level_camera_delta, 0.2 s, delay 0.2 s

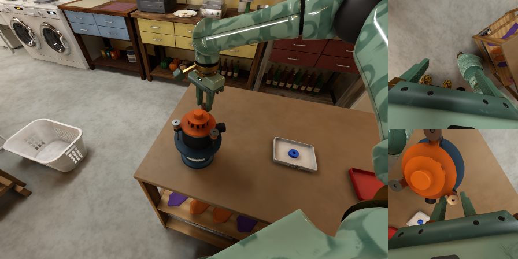R 34 369 444, 0 100 0, -64 0 77, 34. L -508 216 91, 0 100 0, 92 0 39, 110. Base. Head -23 48. Camera 573, 0 74 67, 100 0 0

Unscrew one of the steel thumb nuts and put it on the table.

R501500500500517500478 L500500500 B500500500
